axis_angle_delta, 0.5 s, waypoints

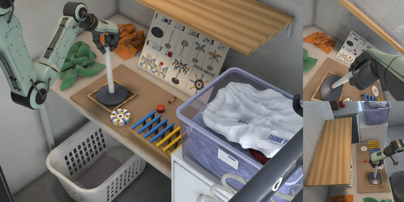R 476 268 278, 0 1 -100, 98 21 0, 14, tips 14 37 148, 31 70 150, 9 71 150, -14 51 68. Camera 22 -1264 1437, 28 68 -68, 91 -41 -3

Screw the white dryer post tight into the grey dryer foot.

position: 0.1 0.0 0.1; rotation: -0.03 0.01 -1.00 17.9; gripper: 0.1; thumb: 1.4 2.5 -0.8; index: -0.3 -1.2 -0.4; middle: -0.2 -1.3 -0.6; ring: 0.0 0.1 -0.1
